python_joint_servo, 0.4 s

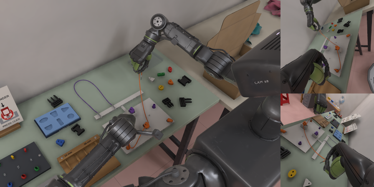R joints 64 17 -36 49 79 -97 -75, 578 -135 92, -4 3 -100, -10 99 4, 0, tips 18 39 106, 19 51 107, 7 45 63, -10 43 56, -22 41 51. L joints 56 57 -72 139 45 -65 40, 353 107 83, 3 -3 -100, -74 67 -4, 0, tips 17 -40 106, 19 -52 107, 7 -44 68, -10 -42 61, -22 -40 55. Torso joints 393. Base. Camera -49 461 901, 48 -47 -74, -63 -77 8
right.servo_j([1.126, 0.293, -0.624, 0.850, 1.384, -1.685, -1.302])
right.gripper.move(0.000)
right.move_thumb(0.018, 0.039, 0.106)
right.move_index(0.019, 0.051, 0.107)
right.move_middle(0.007, 0.045, 0.063)
right.move_ring(-0.010, 0.043, 0.056)
right.move_little(-0.022, 0.041, 0.051)
left.servo_j([0.976, 0.996, -1.257, 2.429, 0.790, -1.126, 0.703])
left.gripper.move(0.000)
left.move_thumb(0.017, -0.040, 0.106)
left.move_index(0.019, -0.052, 0.107)
left.move_middle(0.007, -0.044, 0.068)
left.move_ring(-0.010, -0.042, 0.061)
left.move_little(-0.022, -0.040, 0.055)
torso.move(0.393)
base.move(0.000, 0.000, 0.000)

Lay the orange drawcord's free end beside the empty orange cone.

right.servo_j([1.037, 0.321, -0.614, 1.070, 1.388, -1.682, -1.164])
right.move_thumb(0.019, 0.045, 0.102)
right.move_index(0.020, 0.045, 0.104)
right.move_middle(0.007, 0.044, 0.063)
right.move_ring(-0.010, 0.043, 0.055)
right.move_little(-0.021, 0.041, 0.051)
left.servo_j([1.024, 0.939, -1.241, 2.419, 0.841, -1.177, 0.705])
left.move_thumb(0.017, -0.035, 0.106)
left.move_index(0.018, -0.058, 0.107)
left.move_middle(0.007, -0.044, 0.070)
left.move_ring(-0.010, -0.042, 0.063)
left.move_little(-0.021, -0.039, 0.057)
